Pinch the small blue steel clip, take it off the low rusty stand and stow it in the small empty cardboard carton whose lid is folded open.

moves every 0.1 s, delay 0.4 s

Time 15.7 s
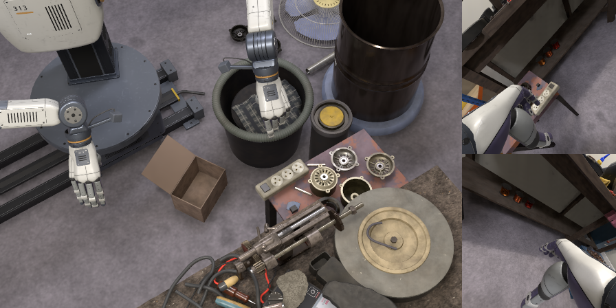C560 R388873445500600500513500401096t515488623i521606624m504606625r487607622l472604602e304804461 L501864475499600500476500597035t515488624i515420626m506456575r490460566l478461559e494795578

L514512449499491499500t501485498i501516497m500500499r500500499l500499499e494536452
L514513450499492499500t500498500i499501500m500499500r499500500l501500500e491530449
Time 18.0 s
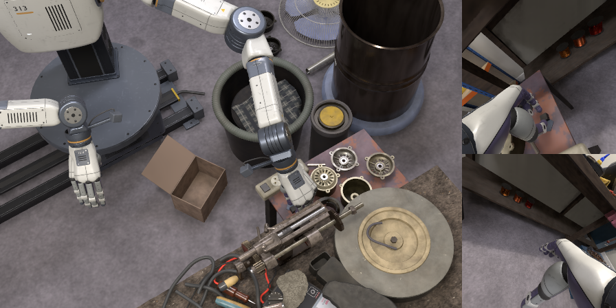C560 R388873445500600500513500401096t515488623i521606624m504606625r487607622l472604602e304804461 L516890430500600500445500583003t516466622i516440623m506457572r490460565l479461558e487831532

hold
Lt500495500i500504500
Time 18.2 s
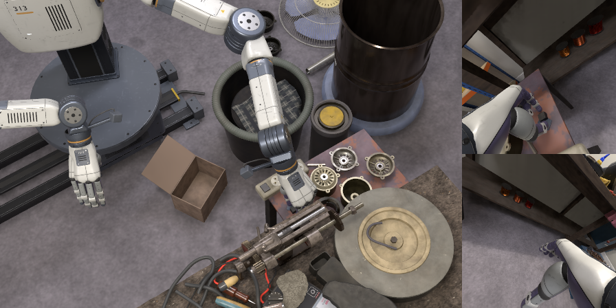C560 R388873445500600500513500401096t515488623i521606624m504606625r487607622l472604602e304804461 L515891430500600500445500584013t515473624i515433625m506457574r490460566l479461560e487831532

Li500506500
Lt500495500
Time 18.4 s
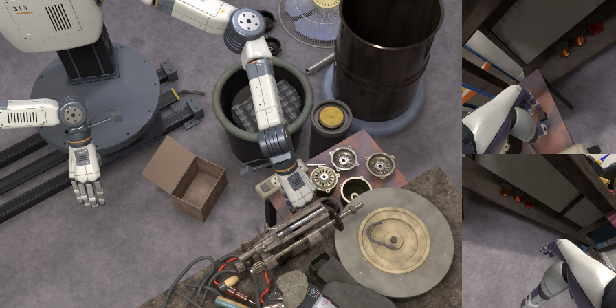C560 R388873445500600500513500401096t515488623i521606624m504606625r487607622l472604602e304804461 L515891430501600500445500584017t515476624i515431626m506457574r490460566l479461560e487831532

Lt500496500i500506500
Lt500496500i500506500
Lt500496500i500506500
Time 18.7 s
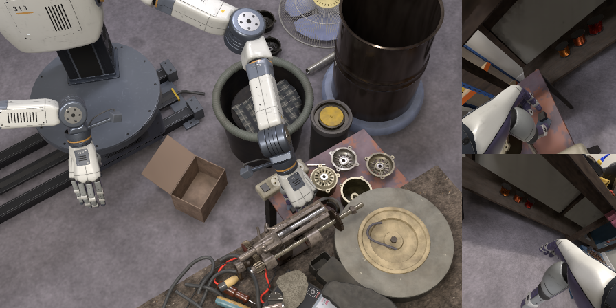C560 R388873445500600500513500401096t515488623i521606624m504606625r487607622l472604602e304804461 L515891430501600500445500584014t515474624i515433626m506457574r490460566l479461560e487831532

Lt500496500i501507500
Lt500498499i501504498
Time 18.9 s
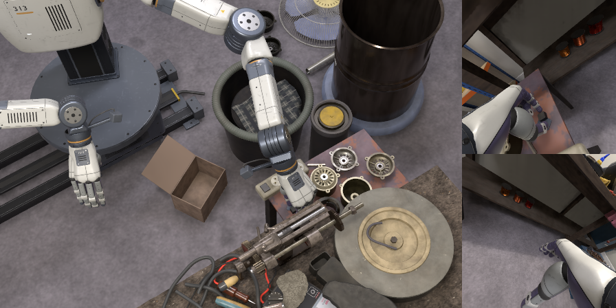C560 R388873445500600500513500401096t515488623i521606624m504606625r487607622l472604602e304804461 L515891430501600500445500584009t515471624i516437626m506457574r490460566l479461560e487831532

Lt500494498i501508497m500500498r500500498l500500498
Lt501489497i502510496m500500497r500500497l501500497
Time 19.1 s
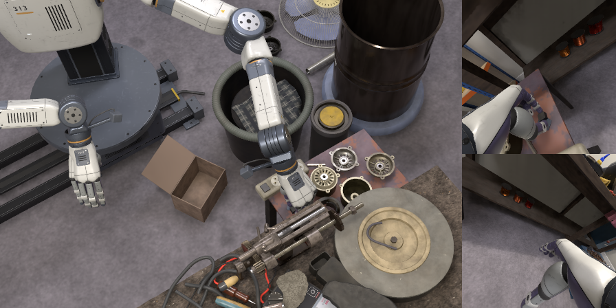C560 R388873445500600500513500401096t515488623i521606624m504606625r487607622l472604602e304804461 L515891430501600500445500584005t515469624i515440626m506457574r490460566l479461560e487831532

Lt501489497
Lt501489497m500500497r500500497l501499497
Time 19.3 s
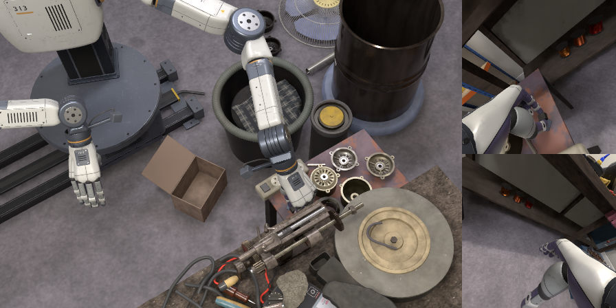C560 R388873445500600500513500401096t515488623i521606624m504606625r487607622l472604602e304804461 L516891430501600500445500584004t515468625i516441627m506457574r490460566l479461560e487831532

Li501510497m500500497r500500497
Lm500500497l500500498
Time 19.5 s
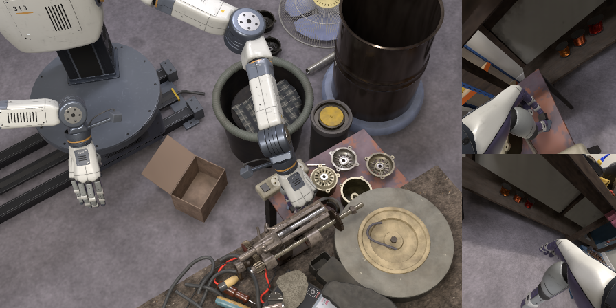C560 R388873445500600500513500401096t515488623i521606624m504606625r487607622l472604602e304804461 L516891430501600500445500584004t515469624i516442625m506456574r490460565l479461559e487831532

Lm500500497r500500497l500500498
hold
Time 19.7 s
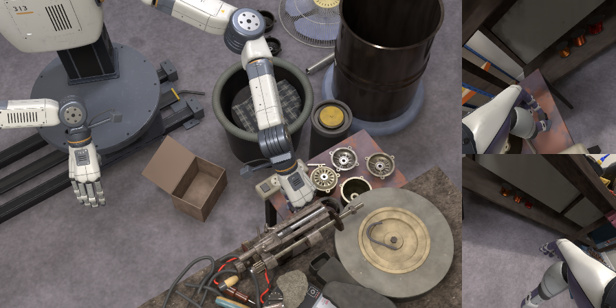C560 R388873445500600500513500401096t515488623i521606624m504606625r487607622l472604602e304804461 L516891430501600500445500584003t515468624i516442626m506456572r490460564l479461557e487831532

L500496500m500500497r500499497l500499498
L500486500
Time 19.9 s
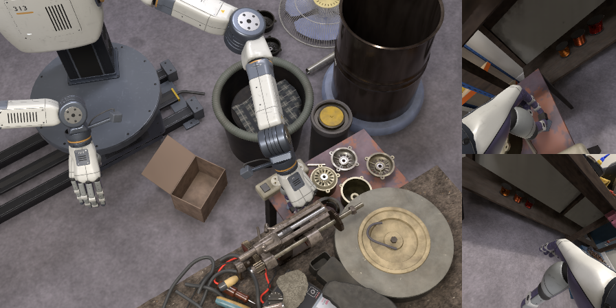C560 R388873445500600500513500401096t515488623i521606624m504606625r487607622l472604602e304804461 L516891430501600500445500584003t515467624i516442626m506456570r490460562l479460556e487831532

L496474503500501500500m500500497r500499498l500499498
L487466511500503500500
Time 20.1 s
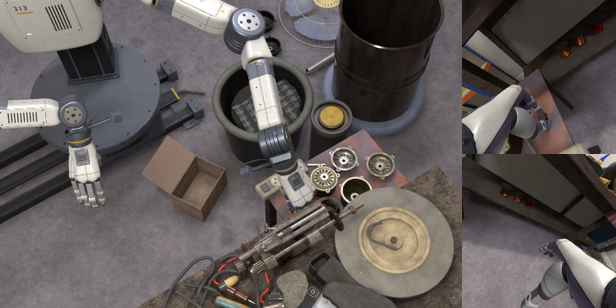C560 R388873445500600500513500401096t515488623i521606624m504606625r487607622l472604602e304804461 L516891430501600500445500584003t515467624i516442626m506456569r490460561l479460555e487831532

L477466521501505500500m500499497r499499498l500499498
L468474530501507501500
